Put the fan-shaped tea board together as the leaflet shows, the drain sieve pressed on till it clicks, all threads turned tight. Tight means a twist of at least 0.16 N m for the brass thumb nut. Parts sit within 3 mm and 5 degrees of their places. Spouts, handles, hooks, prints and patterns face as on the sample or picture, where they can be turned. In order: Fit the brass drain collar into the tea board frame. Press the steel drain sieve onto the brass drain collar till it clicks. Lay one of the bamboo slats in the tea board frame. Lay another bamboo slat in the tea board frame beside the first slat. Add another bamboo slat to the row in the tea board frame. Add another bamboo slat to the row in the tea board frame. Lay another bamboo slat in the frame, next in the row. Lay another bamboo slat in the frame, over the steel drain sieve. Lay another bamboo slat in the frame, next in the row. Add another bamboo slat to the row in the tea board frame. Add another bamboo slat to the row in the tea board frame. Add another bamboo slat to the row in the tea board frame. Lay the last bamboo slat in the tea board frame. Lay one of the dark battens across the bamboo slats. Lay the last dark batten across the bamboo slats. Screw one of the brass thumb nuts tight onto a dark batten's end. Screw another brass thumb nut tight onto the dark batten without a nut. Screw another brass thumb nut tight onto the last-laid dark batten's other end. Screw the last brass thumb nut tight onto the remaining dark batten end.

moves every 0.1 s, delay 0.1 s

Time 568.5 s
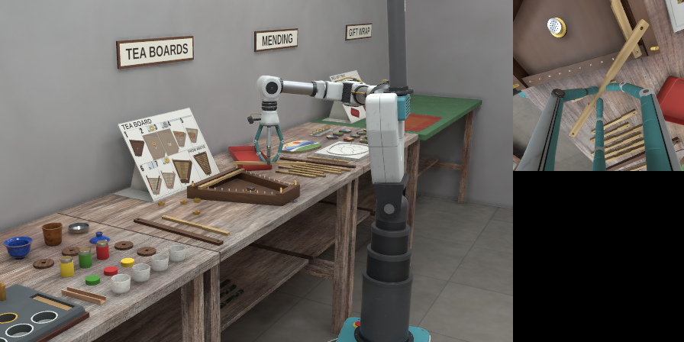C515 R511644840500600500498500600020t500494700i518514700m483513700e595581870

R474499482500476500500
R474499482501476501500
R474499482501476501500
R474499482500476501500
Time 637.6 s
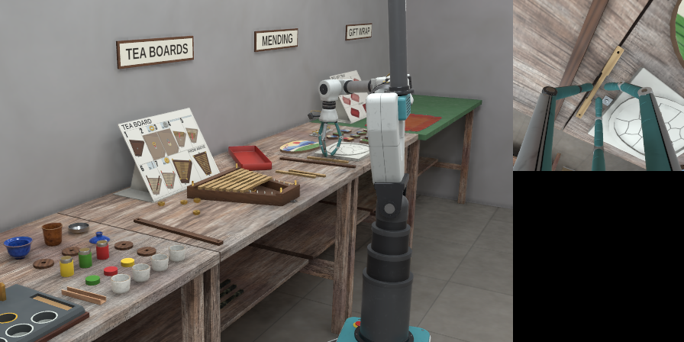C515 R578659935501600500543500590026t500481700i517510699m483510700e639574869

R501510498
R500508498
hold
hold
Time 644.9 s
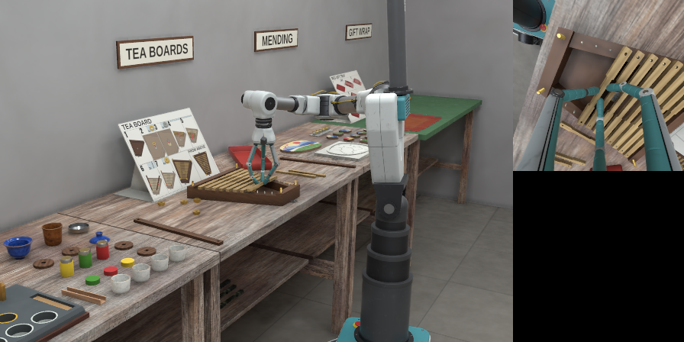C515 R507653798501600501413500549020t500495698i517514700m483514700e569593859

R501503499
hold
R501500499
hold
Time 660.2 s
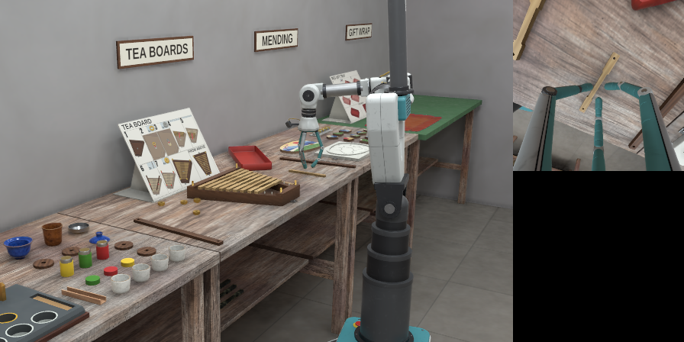C515 R552657876500600500549500587027t500480700i518510700m483510700e640573869

hold
hold
R500504498
R500509498
R500512498
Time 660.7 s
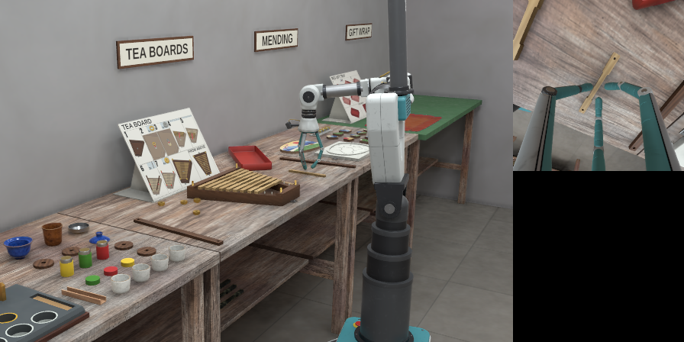C515 R552658876500600500549500587027t500480700i518510700m483510700e640573869

R500512499
R500510499
R500508499
hold
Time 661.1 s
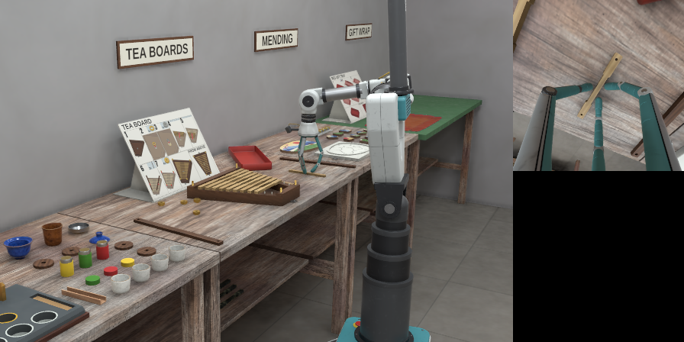C515 R552662876500600500549500587027t500480700i518510700m483510700e639573869

hold
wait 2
Rt500506501
hold
Rt500507500
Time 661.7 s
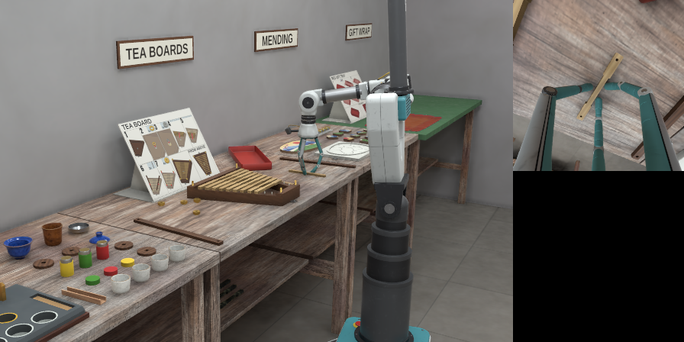C515 R552663876500600500549500587026t500482700i518510700m483510700e639574869

Rt500509499
Rt500508499
Rt500507499
Rt500509497
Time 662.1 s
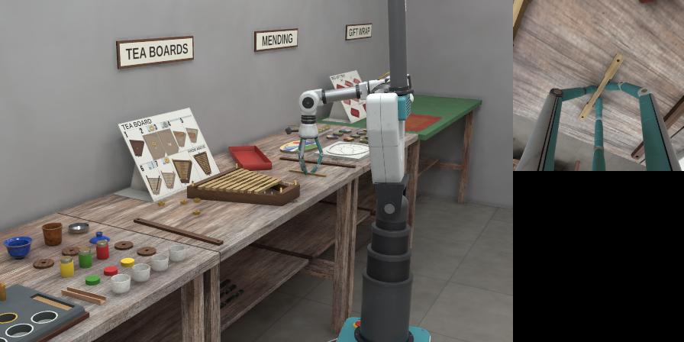C515 R552663876500600500549500587021t500491701i518511700m483511700e639574869

Rt500510496
hold
hold
Rt500506497
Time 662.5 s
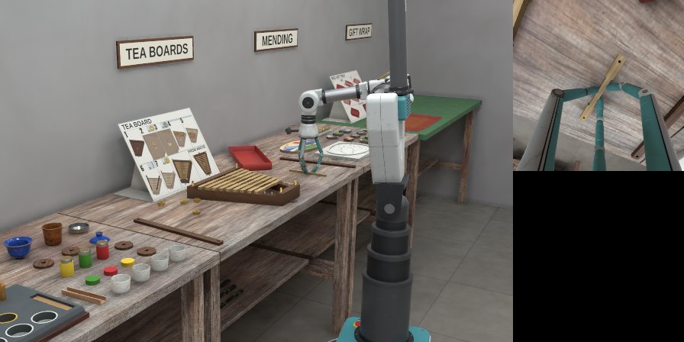C515 R552663876500600500549500587020t500494699i518513700m483514700e639574869

hold
hold
hold
R501491498
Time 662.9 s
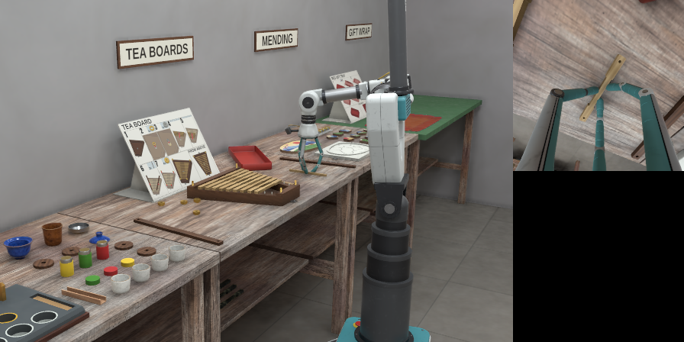C515 R552663876500600500549500587020t500494699i518514700m483514700e639574869

R501481498
R500467498500499500500
R499458495500496500500
R495459486500489500500
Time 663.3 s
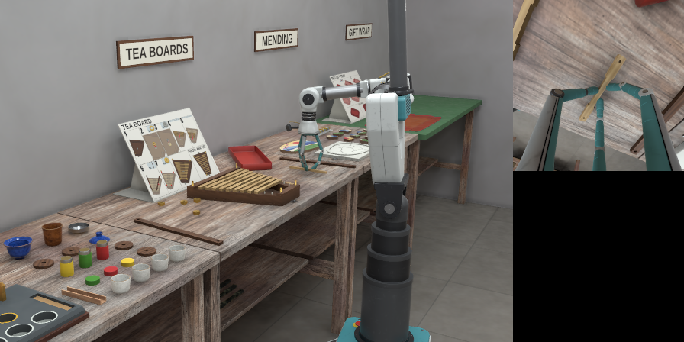C515 R551657876500600500548500588020t500494699i518514700m483514700e640572869

R491465475500483500500
R487476466500479500500
R484484460500477500500
R482490457500476500500
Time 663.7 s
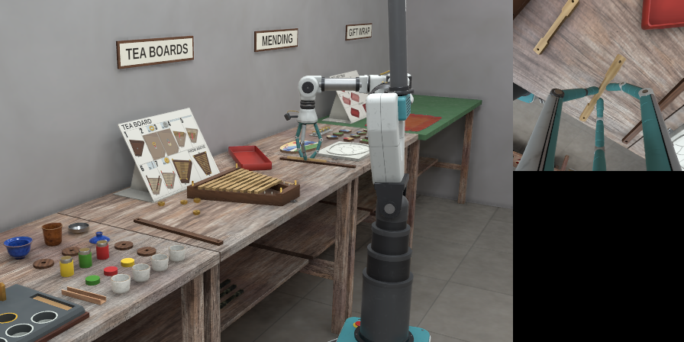C515 R549647870500600500534500594020t500494699i518514700m483514700e638573869

R482493456500476500500
R482496456500476499500e476509506
R482498456500476500500
R482498456499476500500
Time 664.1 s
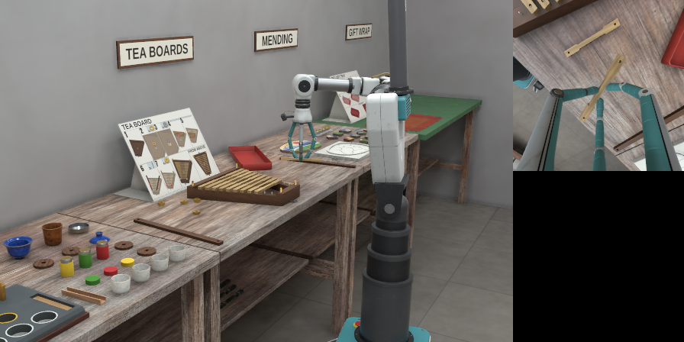C515 R543645855500600500507500600020t500494699i518514700m483514700e631577871

R482499456499476500500
R483499456499476500500
R483499455500476500500
R482498455500476500500
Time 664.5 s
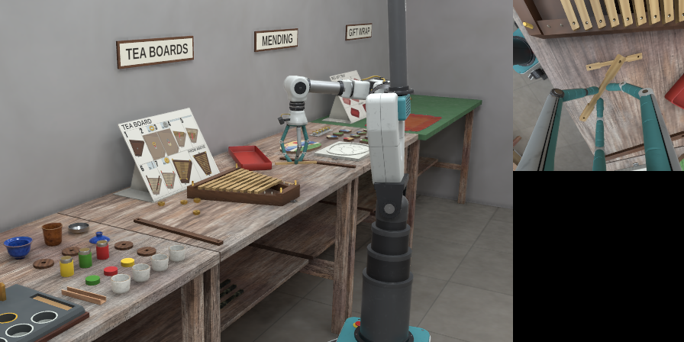C515 R537645841500600500479500598020t500494699i518514700m483514700e620580872

R482498455500476500500
R482498456500476500500
R483499456500476500500
R483499456500476500500
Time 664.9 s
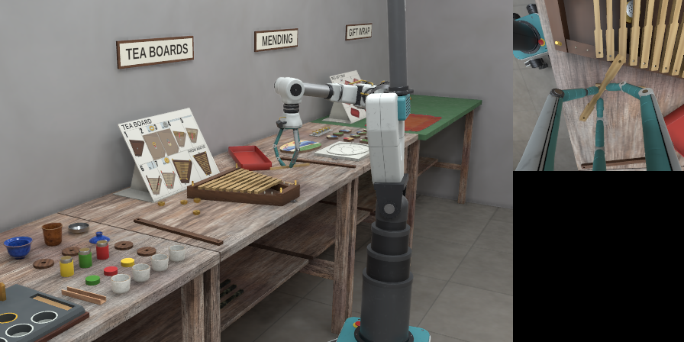C515 R531644826500600500452500588020t500494699i518514700m483514700e606584871

R482499455500476500500
R482499456500477500500
R482500456500477501500
R483501456500477501500
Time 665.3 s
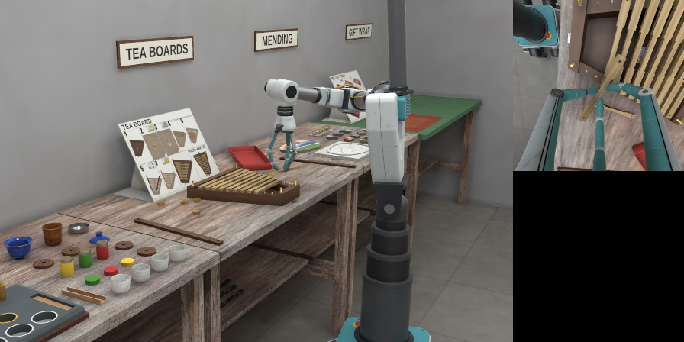C515 R525644810500600500428500569020t500494699i518514700m483514700e587589867

R483503456500477500500
R484507460500484500500
R486510466
R492512477
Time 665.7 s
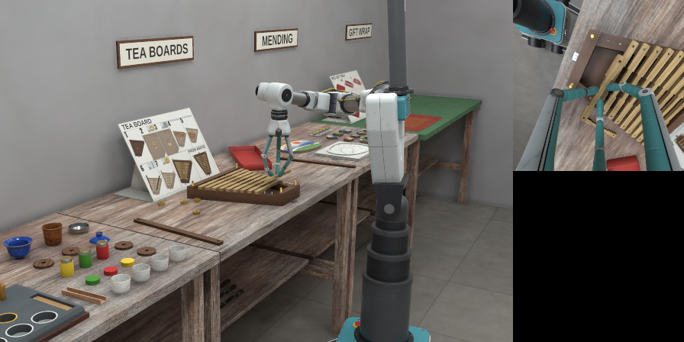C515 R519646796500600500414500550020t500494699i518514700m483514700e573593861

R497512488
R499509495
hold
R501501499
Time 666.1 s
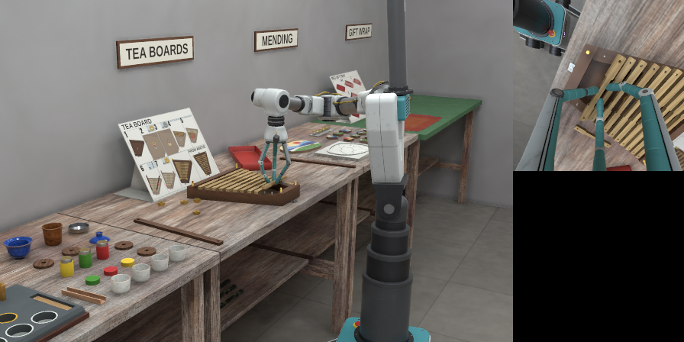C515 R517650792500600500413500549020t500494699i518514700m483514700e571594860

hold
hold
hold
hold
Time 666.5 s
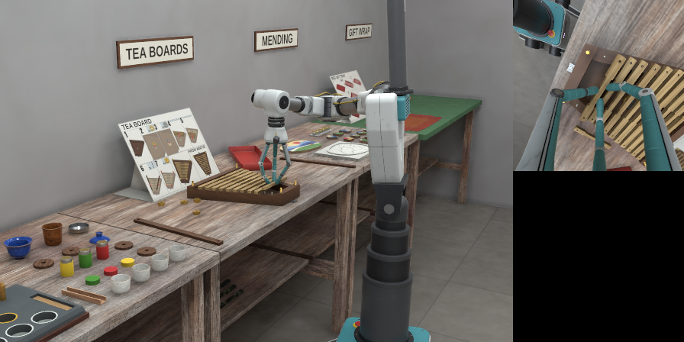C515 R517651792500600500413500550020t500494699i518514700m483514700e572595860

R500500498
R500501498
R501503498
R501504498
R501504498
R500504499
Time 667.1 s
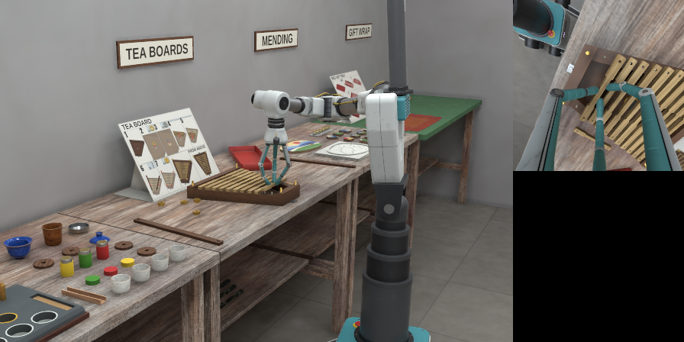C515 R518652792500600500413500550020t500494699i518514700m483514700e572595860

R500504499
R500505499
hold
R501502498
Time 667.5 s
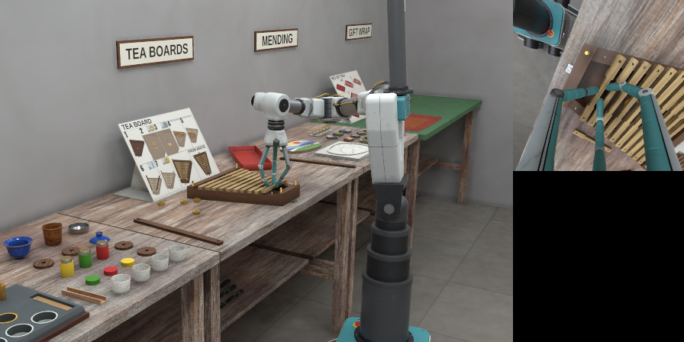C515 R517654792500600500413500550020t500494699i518514700m483514700e572596860

hold
R501500499
hold
hold
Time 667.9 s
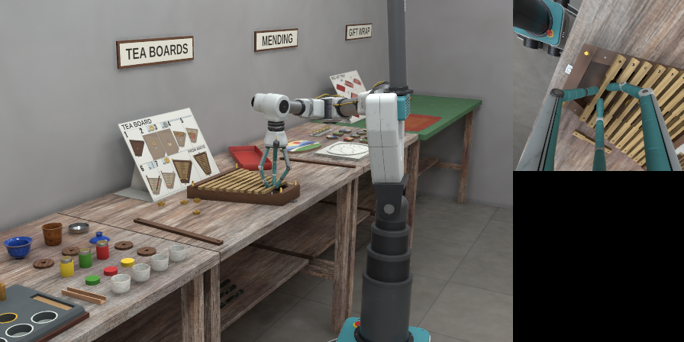C515 R517654792500600500413500550020t500494699i518514700m483514700e572596859

hold
R500499499t500499501i500497500m500497500
Rt500500501i500499500m500499500
R499499499t500500499i500501500m499500500
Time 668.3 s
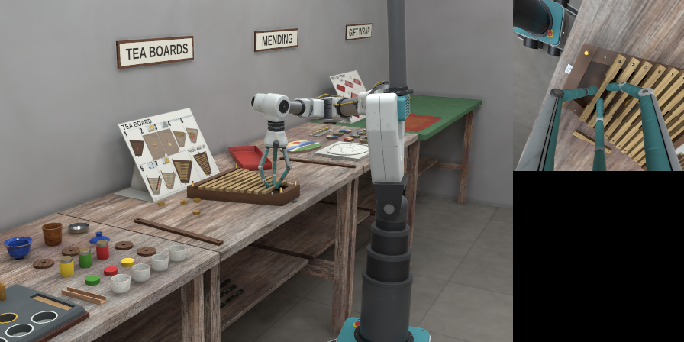C515 R517654792500600500413500550021t500493700i518513700m483513700e572596860

Rt500501499i501502500m498502500
R500499499t500499499i503501500
Rt500498500i503502500m497502500
Rt500497499i504503500m496503500
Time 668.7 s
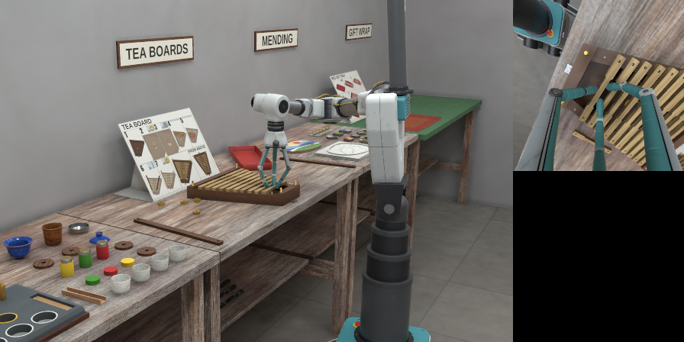C515 R517654792500600500413500550024t500491699i519514700m482514700e572596859

Rt500498500i504503500m496503500
Ri504503500m496503500
Rm497503500
Ri503504501m497504501
Rm498504501
hold
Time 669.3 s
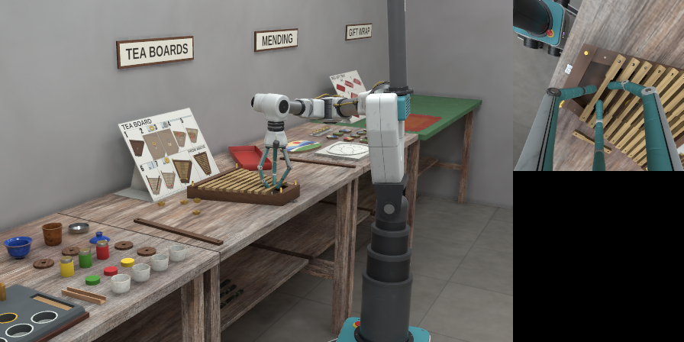C515 R517654792500600500413500549030t500489699i523515700m478515700e572596859

R500494500i502504501m498504501
R500486501
R500479507501508500500i502504501m499504501
R501476516501518500500i500502500m500501500
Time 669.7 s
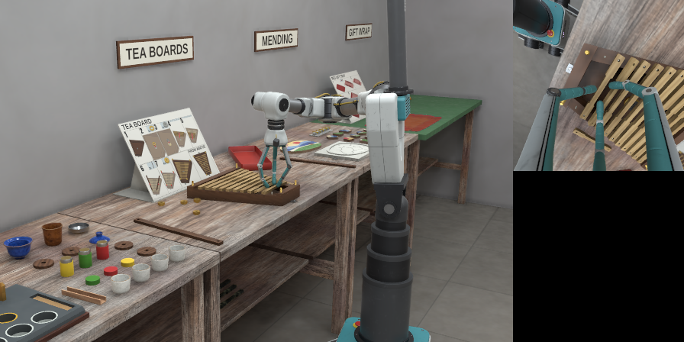C515 R517652792500600500413500550034t500489699i524518701m477518701e572596860

R503479525500528500500i499499499m503498499e519486511
R504484531500533500500t500493500i497495499m504494499
R505490535500536500500t500492500i496494499m504493499
R505493536500537500500i496495500m504494500
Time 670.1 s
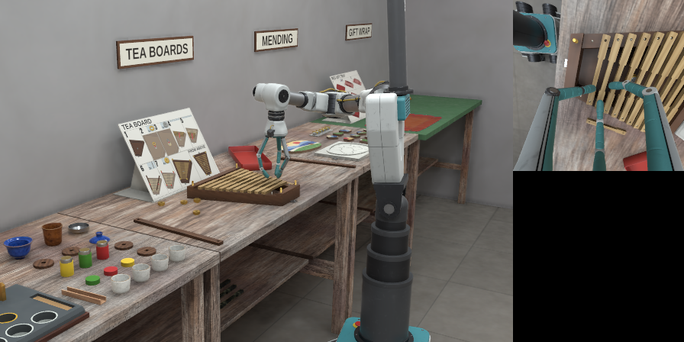C515 R518646801500600500433500574033t500485699i523516700m479515700e576592863

R504495536500538500500t500497501i496496500
R504497537500538500500i497497500
R504498537501537500500
R505499537501537500500m500499500
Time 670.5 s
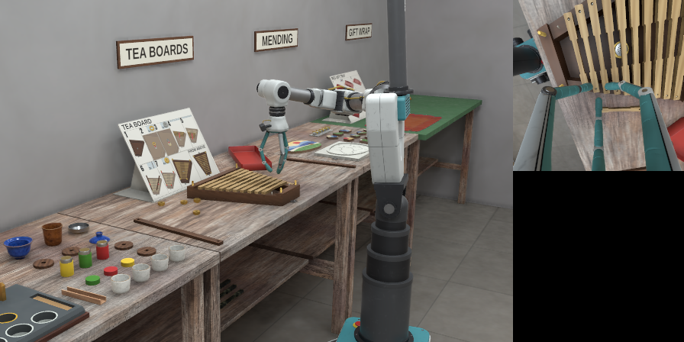C515 R519645813500600500471500596028t500480700i518511700m483511700e586590867

R505499537501537500500
R505501537500537500500
R504503537500538500500
R504505536500538500500
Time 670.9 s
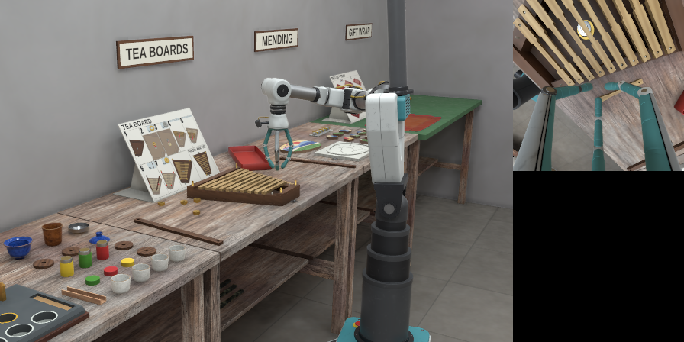C515 R520645826500600500514500599027t500480700i518510700m483510700e595588869

R504509535501536500500
R504513533501534500500
R504519527501526500500
R503524519
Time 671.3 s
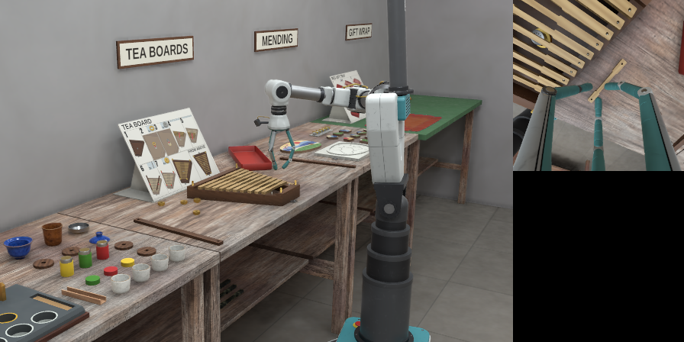C515 R521649838501600500553500585027t500480700i518510700m483510700e602587871

R502524511
R501520504
R501512501
R501505499500500501500
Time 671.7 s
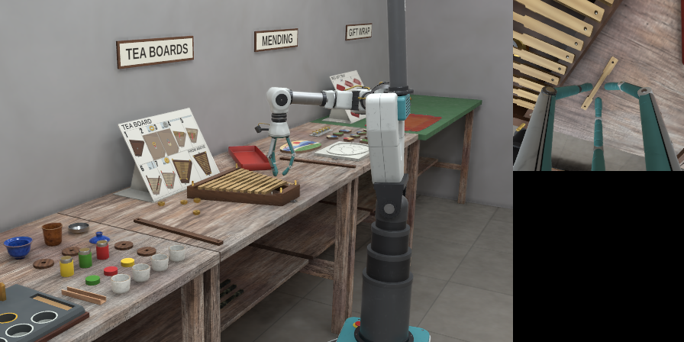C515 R521656843501600500560500580027t500480700i518510700m483510700e605589871

hold
hold
hold
R501504498
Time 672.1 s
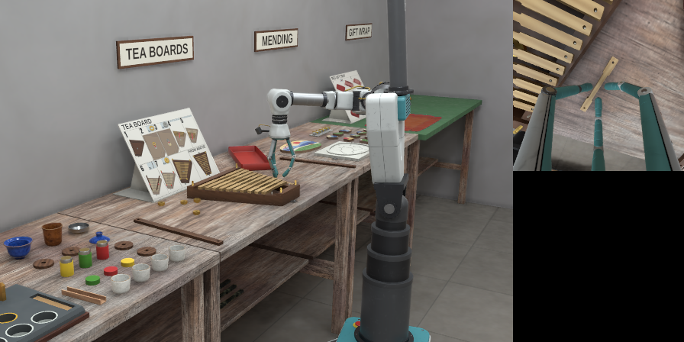C515 R522657843500600500560500580027t500480700i518510700m483510700e606589871

R501508498500501500500
R501512499
R501512499
R501511499
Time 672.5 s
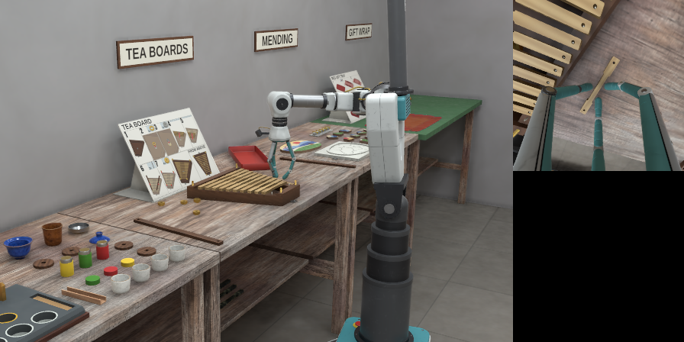C515 R522660843500600500561500580027t500480700i518510700m483510700e606590871

R501508499
R500504499
hold
hold
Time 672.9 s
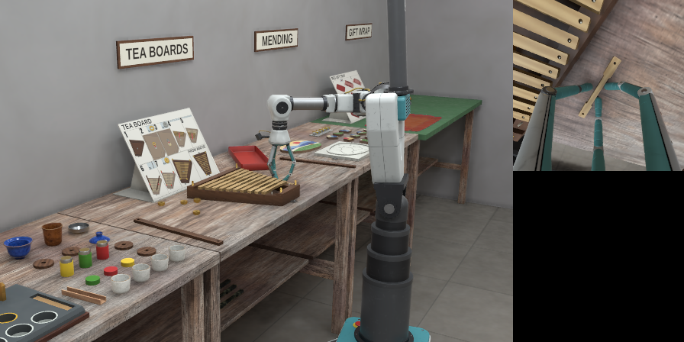C515 R522663843500600500561500579027t500480700i518510700m483510700e606591870

hold
Rt500505501
hold
Rt500506500
Rt500508499
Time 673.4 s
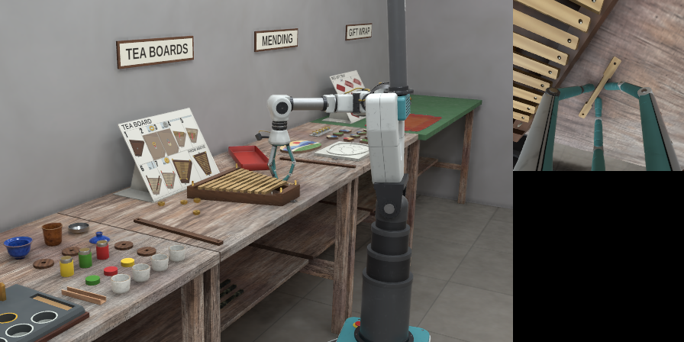C515 R522663843500600500561500579024t500485701i518510700m483510700e606591870

Rt500508499
Rt500507499
Rt500509498
Rt500510497
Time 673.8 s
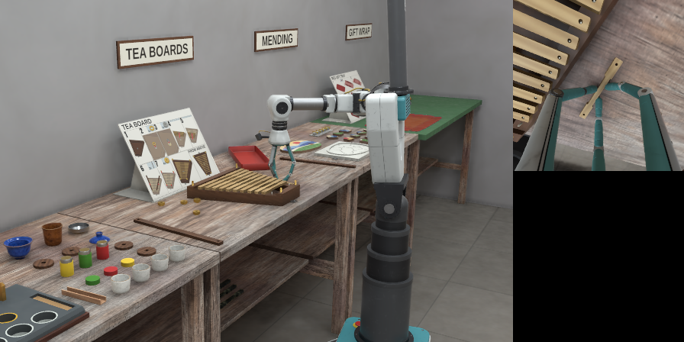C515 R522663843500600500561500579020t500492700i518512700m483511700e606591870

Rt500510497
hold
Rt500509496
Rt500508496
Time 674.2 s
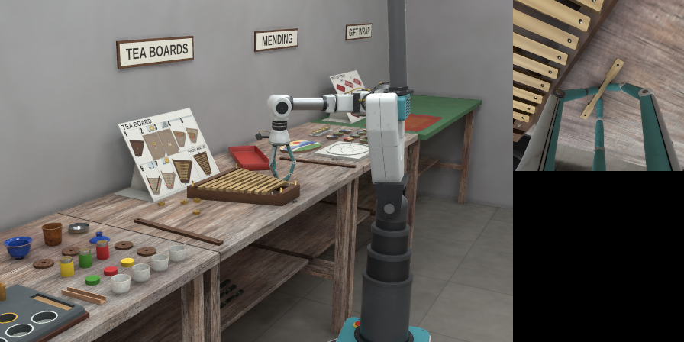C515 R522663843500600500561500579020t500494700i518514700m483513700e606591870

hold
hold
R501490499
R501480499
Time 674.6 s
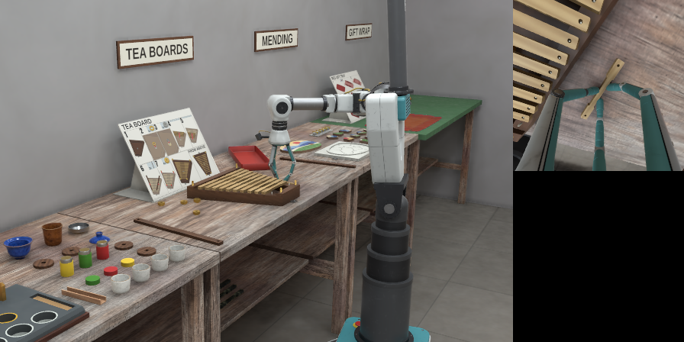C515 R522663843500600500561500579020t500495699i518514700m482514700e606591870

R501470499
R500465498501499500500
R500467495501493500500e496490501
R500471490500485500500e496491501
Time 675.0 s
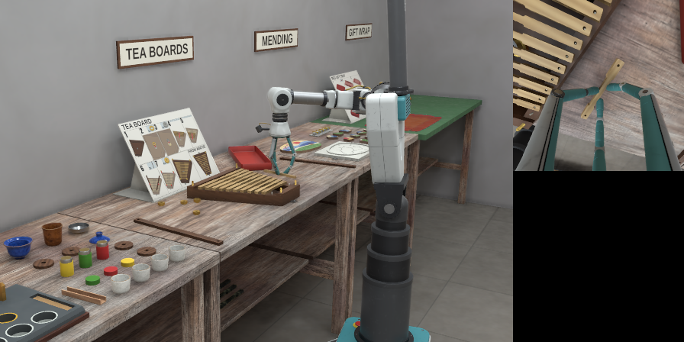C515 R522654843500600500560500580020t500495699i518514700m482514700e606589871

R501478485500479500500e494493500
R501483480500476499500
R501487477500476500500
R500490475500475500500
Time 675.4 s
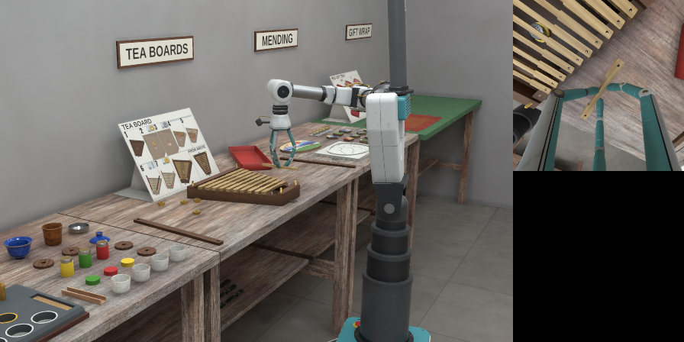C515 R522647838500600500540500592020t500495699i518514700m482514700e604586871

R501493474500475500500
R500494474500475500500
R500496473500476500500
R501496473500476500500
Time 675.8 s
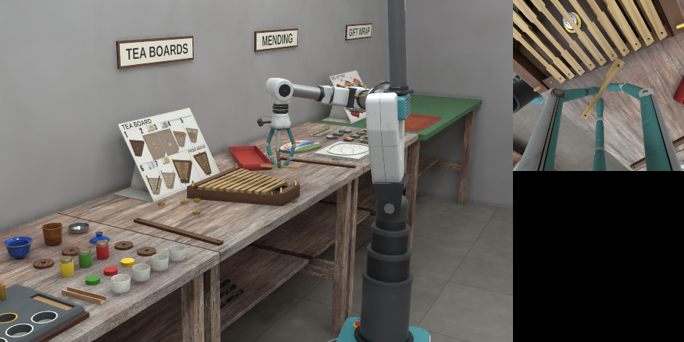C515 R522645830500600500512500599020t500495699i518514700m482514700e600587870

R501497473500476500500
R501497473500475500500
R501498473500475500500
R501498473500476500500
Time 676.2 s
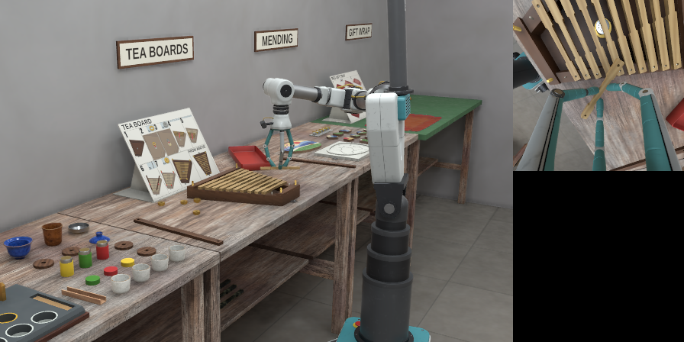C515 R522644821500600500484500599020t500495699i518514700m482514700e595588869

R501499473500476499500
R500499473500476499500
R500499473499475500500
R501499473499475500500
